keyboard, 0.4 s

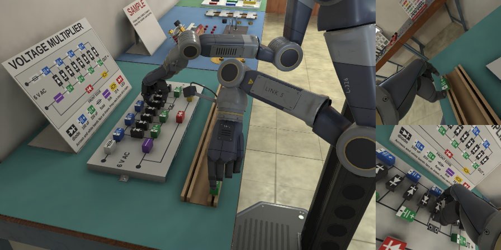R -109 539 916, 0 100 0, -97 0 24, 19, tips 15 23 124, 15 69 125, 7 45 62, -10 43 56, -22 42 51. L 68 517 539, 0 100 0, 23 0 97, 29, tips 15 -16 124, 15 -77 126, 6 -43 74, -10 -40 66, -21 -39 60. Base. Camera 583, 0 57 82, 100 0 0

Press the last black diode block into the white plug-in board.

R> f3 x15 thumb 1 -1 0
